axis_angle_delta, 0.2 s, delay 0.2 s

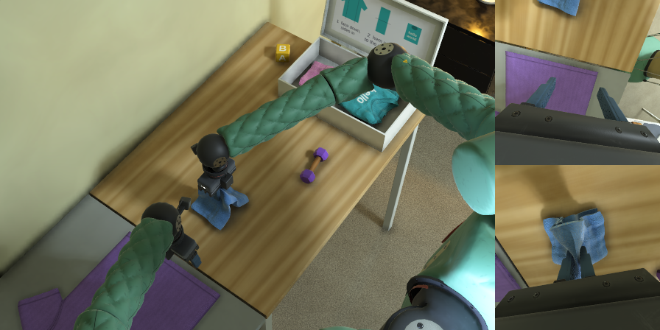R 792 8 70, 1 -1 -100, 9 -100 1, 11. L 687 244 181, 1 -18 -98, -100 -7 0, 79. Base. Camera 0 697 1670, 41 -42 -81, -75 -66 -4

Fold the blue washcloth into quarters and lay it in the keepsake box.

right position: 0.4 -0.8 5.5; rotation: 0.01 0.13 0.99 3.3; gripper: 0.5
left position: 0.1 0.0 -0.1
base: 0.0 0.0 0.0
